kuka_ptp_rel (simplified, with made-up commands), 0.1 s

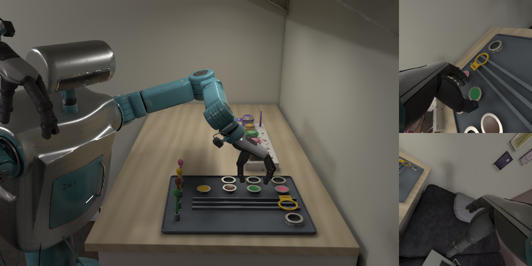R joints 169 59 -78 100 105 -115 45, 445 -314 360, 0 0 -100, 100 0 0, 96, tips 15 -12 123, 21 106 124, 4 106 125. L joints 134 45 -106 107 65 -82 88, 658 243 48, 2 1 -100, -91 -42 -2, 52, tips 15 -13 124, 24 -80 125, 6 -80 125. Torso joints 55. Base. Camera 984 -693 566, -45 82 -36, 88 48 0

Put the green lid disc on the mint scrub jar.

L: PTP_REL {A1 -0.11, A2 0.08, A3 -0.04, A4 0.07, A5 -0.13, A6 0.08, A7 0.06}
L: GRIP(51.9)
